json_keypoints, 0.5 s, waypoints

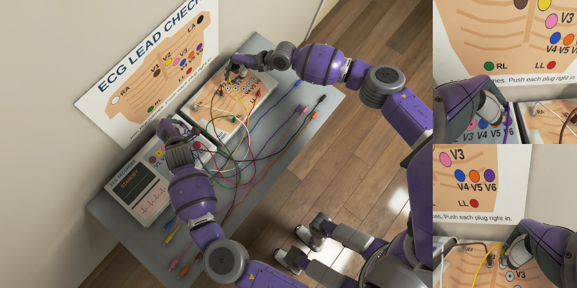R 720 -183 94, 10 56 -82, 99 -17 0, 1, tips 13 36 124, 16 58 125, 7 45 63, -10 44 55. L 734 61 107, 9 -56 -82, -99 -17 0, 0, tips 10 -35 124, 17 -57 125, 7 -44 65, -10 -42 58. Base. Camera 401 243 1054, 20 -21 -96, -75 -66 -1
{"right": {"points": [708.1, -250.0, 192.9, 709.4, -181.0, 94.2, 729.7, -184.5, 94.2], "thumb": [12.5, 35.5, 124.1], "index": [16.1, 57.6, 125.4], "middle": [6.5, 44.8, 62.8], "ring": [-10.1, 43.5, 55.4]}, "left": {"points": [722.4, 128.0, 205.9, 723.8, 59.0, 107.2, 743.8, 62.4, 107.2], "thumb": [9.9, -35.0, 124.0], "index": [16.7, -56.6, 125.4], "middle": [6.8, -44.0, 65.3], "ring": [-9.9, -41.9, 57.6]}, "base": [0.0, 0.0, 0.000]}

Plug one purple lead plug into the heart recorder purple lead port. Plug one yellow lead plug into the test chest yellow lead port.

{"right": {"points": [708.9, -250.3, 180.2, 710.8, -180.3, 82.2, 730.7, -183.8, 82.2], "thumb": [14.8, 43.7, 121.9], "index": [17.2, 49.4, 122.9], "middle": [6.5, 44.9, 62.8], "ring": [-10.1, 43.5, 55.3]}, "left": {"points": [723.3, 126.6, 196.8, 725.1, 57.6, 98.1, 744.8, 61.0, 98.1], "thumb": [12.1, -42.5, 122.2], "index": [17.5, -50.0, 123.3], "middle": [6.7, -44.5, 65.0], "ring": [-9.9, -42.4, 57.3]}, "base": [0.0, 0.1, 0.000]}
